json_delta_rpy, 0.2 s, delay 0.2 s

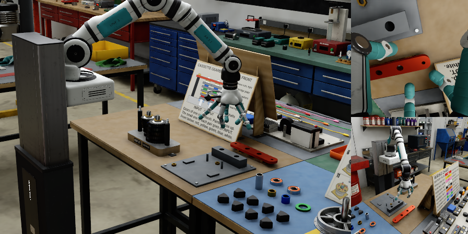R 592 -291 131, -1 0 -100, 94 35 0, 65, tips 0 -41 143, 111 -36 131, 24 33 143, -24 33 143, -113 -37 129. Base. Camera -803 -1834 817, 56 77 -31, 81 -59 2

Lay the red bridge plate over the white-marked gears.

{"arm": {"position": {"x": 26.5, "y": -30.9, "z": -18.4}, "rotation": {"roll": 0.0, "pitch": 0.0, "yaw": -6.8}}}
